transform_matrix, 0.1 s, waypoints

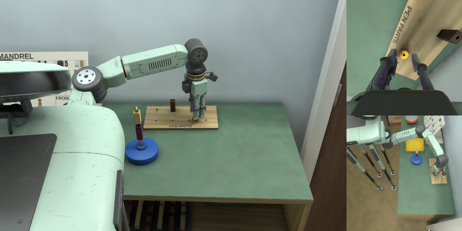R 649 -401 55, 0 0 -100, 93 35 0, 37. Base. Camera -387 -277 830, 80 -3 -61, -7 -100 -4
matrix: -0.355 0.935 -0.004 0.649 0.935 0.355 0.001 -0.401 0.003 -0.003 -1.000 0.055; gripper: 0.037
base: 0.000 0.000 0.000

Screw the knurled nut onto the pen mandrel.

matrix: -0.355 0.935 -0.004 0.649 0.935 0.355 0.001 -0.401 0.002 -0.004 -1.000 0.037
